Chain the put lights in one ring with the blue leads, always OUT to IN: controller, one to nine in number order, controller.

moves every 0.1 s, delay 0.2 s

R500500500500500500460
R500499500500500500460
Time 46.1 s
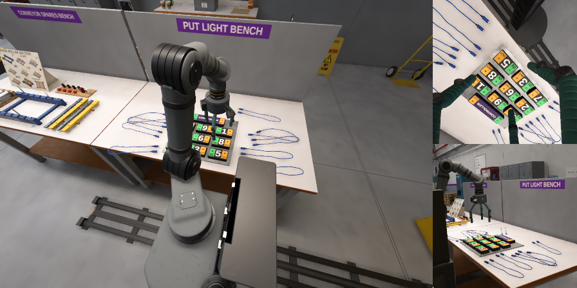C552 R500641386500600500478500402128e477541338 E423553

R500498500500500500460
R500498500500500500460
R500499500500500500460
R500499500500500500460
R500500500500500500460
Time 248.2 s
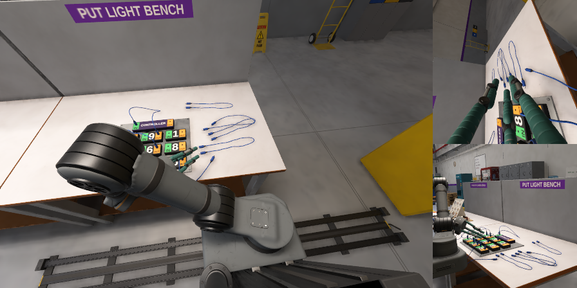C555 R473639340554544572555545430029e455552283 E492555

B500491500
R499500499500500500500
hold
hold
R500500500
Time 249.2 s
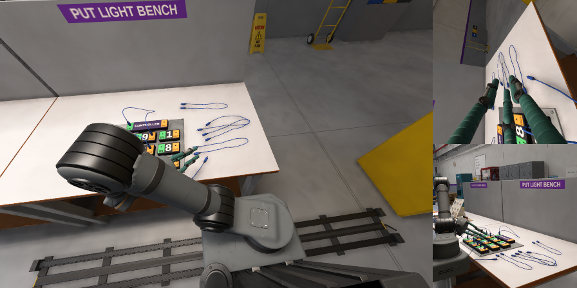C555 R474640340554544571555545430029e454552283 E492555

R497540499
R498546499
R498544499
R499533499
R499520499
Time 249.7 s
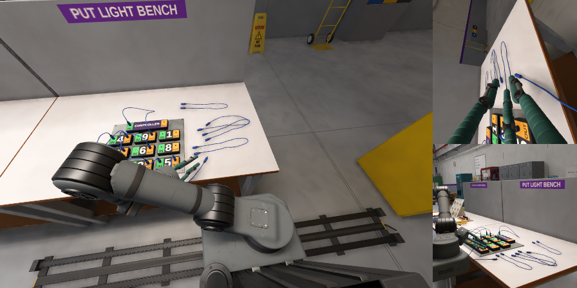C555 R473660339555543572556545430029e438570284 E492555

R500509500
R500503500
hold
hold
hold
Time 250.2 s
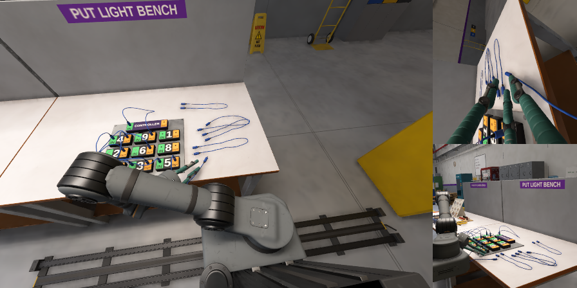C555 R473666339554544571555545430029e435575285 E492555

R506503506
R512507513
R518512521
R521515524500499500500
R517515519
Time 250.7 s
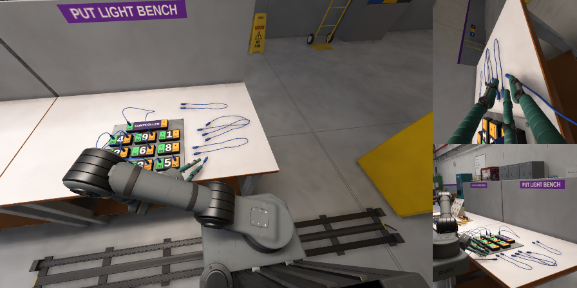C555 R477669344555544571555545430029e434577291 E492555

R510512511
R504508505
R502505503500500500500
hold
hold
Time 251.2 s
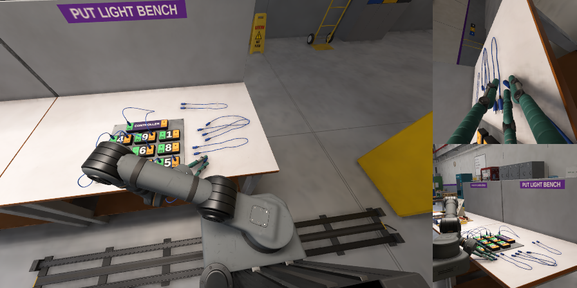C555 R483674350554543572556545431029e433584298 E492555

hold
R501503502500500500478
R502504502
hold
hold
hold
